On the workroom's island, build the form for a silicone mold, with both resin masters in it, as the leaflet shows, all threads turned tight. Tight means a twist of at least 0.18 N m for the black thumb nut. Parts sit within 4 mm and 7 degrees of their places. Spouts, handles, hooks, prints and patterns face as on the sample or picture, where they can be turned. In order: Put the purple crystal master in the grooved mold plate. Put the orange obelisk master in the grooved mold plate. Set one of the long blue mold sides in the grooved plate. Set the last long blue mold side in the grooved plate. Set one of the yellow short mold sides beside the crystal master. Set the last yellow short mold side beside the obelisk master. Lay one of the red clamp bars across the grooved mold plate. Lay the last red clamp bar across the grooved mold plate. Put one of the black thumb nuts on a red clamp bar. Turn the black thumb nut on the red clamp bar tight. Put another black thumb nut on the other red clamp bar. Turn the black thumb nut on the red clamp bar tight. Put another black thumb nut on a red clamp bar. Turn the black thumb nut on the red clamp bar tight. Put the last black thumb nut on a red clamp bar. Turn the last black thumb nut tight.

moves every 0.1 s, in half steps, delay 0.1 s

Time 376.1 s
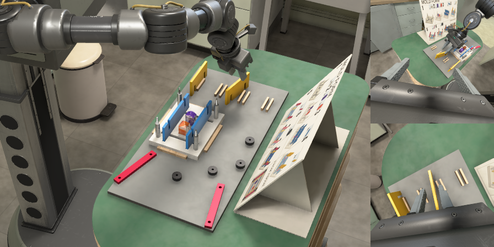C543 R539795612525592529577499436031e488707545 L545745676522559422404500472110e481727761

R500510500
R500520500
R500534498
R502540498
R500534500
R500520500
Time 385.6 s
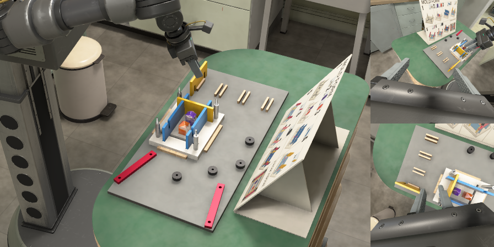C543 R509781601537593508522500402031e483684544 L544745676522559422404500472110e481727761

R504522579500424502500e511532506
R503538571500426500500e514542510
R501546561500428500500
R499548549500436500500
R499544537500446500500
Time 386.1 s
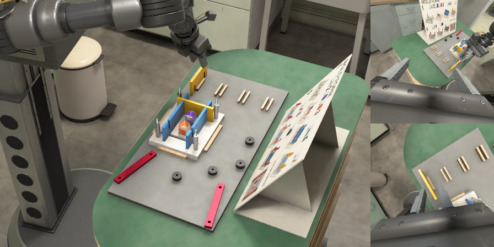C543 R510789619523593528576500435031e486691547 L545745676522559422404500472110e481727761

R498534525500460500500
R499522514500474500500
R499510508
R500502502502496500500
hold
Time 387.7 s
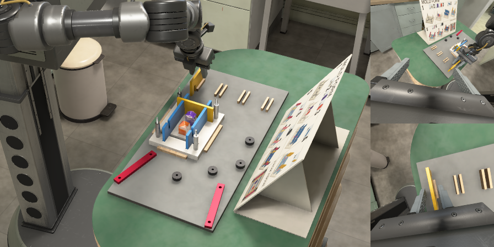C543 R510804624515593532590500457031e488705551 L545745676522559422404500472110e481727761

hold
hold
R500500498
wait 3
R500500500500500500469
hold
hold
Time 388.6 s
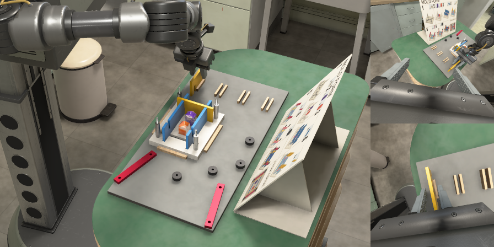C543 R510804624515593532590500457021e488705550 L545745676522559422404500472110e481727761

hold
hold
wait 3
R498488500
R498474498
R499454496500504500500
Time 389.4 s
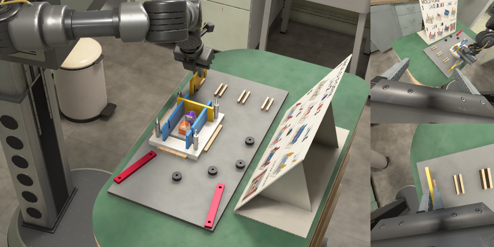C543 R509803624515593532590500457006e488705550 L545745676522559422404500472110e481727761

R499438492500508500500e492448489
R496428480500516500500e488440480
R494422469500526500500e483434475
R491428451500540500500
R488438437500548500500
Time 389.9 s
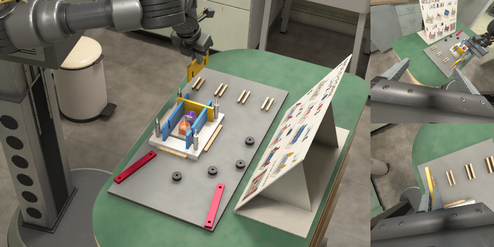C543 R509786620520593530583500445006e486692546 L545745676522559422404500472110e481727761

R486450425500554502500
R485460419500558502500
R482470414500560500500
R481478410498560500500e476460472
R481488408498560500500e479466475
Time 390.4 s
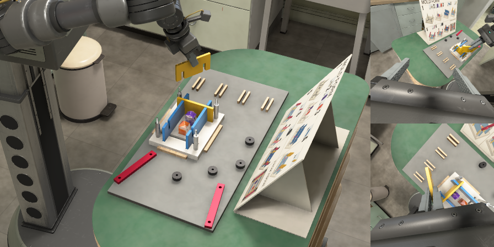C543 R505775600532593518547501412006e480680535 L545745676522559422404500472110e481727761

R479496408498560500500e483476475
R479506408500560500500e485484476
R479516410500558502500e488490480
R480524412500558500500e495502483
R478532417498558500500e502512487
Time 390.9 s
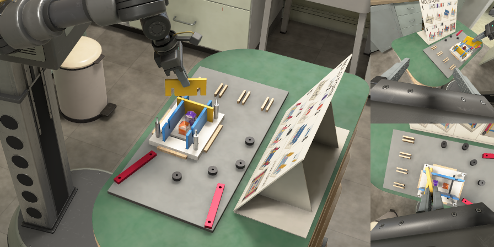C543 R500776577536593499497501400006e476675529 L545745676522559422404500472110e481727761

R483536428498552500500e507520493
R485536444500544502500e507520495
R488528459500532500500e506518497
R493518475500520500500
R496508489500510500500
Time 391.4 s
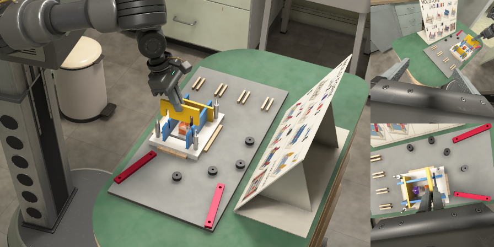C543 R496784561533593486459500409006e476679526 L545745676522559422404500472110e481727761

hold
hold
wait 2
R500502500
R500504500
R500508498
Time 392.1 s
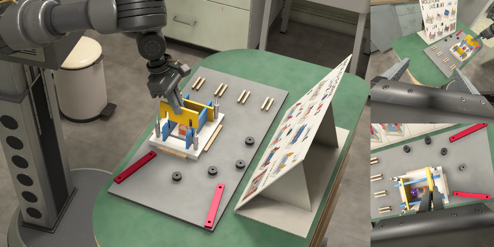C543 R496785561532593485457500410006e477680526 L545745676522559422404500472110e481727761

R498510498
R498512500
R500512500
R500512500
R500512500
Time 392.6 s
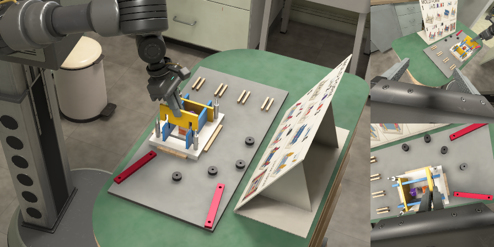C543 R495787561532593485457500410006e478682526 L545745676522559422404500472110e481727761

R500512500
R500512500
R500510500
R500510500
R498512500
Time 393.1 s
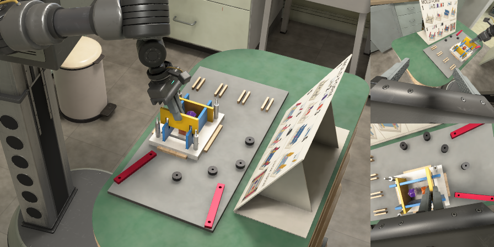C543 R496790561532593485457500410006e479685526 L545745676522559422404500472110e481727761

R498512500
R500512498
R500512498
R500512500
R500512500
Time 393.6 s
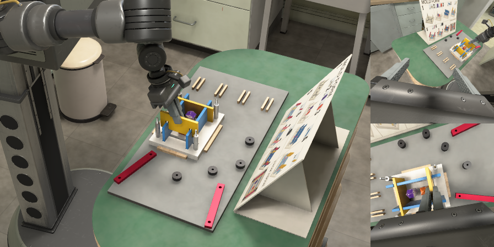C543 R495794561532593485457500410006e480688526 L545745676522559422404500472110e481727761

R500512500
R498512500
R500510500
R500510500
R500512500
